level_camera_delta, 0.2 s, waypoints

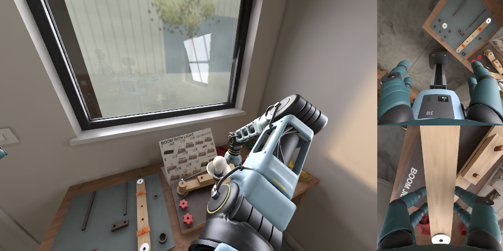R 236 548 524, 1 100 0, -77 0 64, 43, tips 18 -28 130, 19 31 131, -19 31 131, -19 -28 131. L -343 121 104, 0 100 0, 46 0 89, 112, tips 19 66 131, 19 -66 131, -19 -66 131, -19 66 131. Base. Camera 1523, 0 44 90, 100 0 0

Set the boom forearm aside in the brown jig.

R521500497498504503485t500532487i500453475m500452475r500545476 L500500499 B500500500
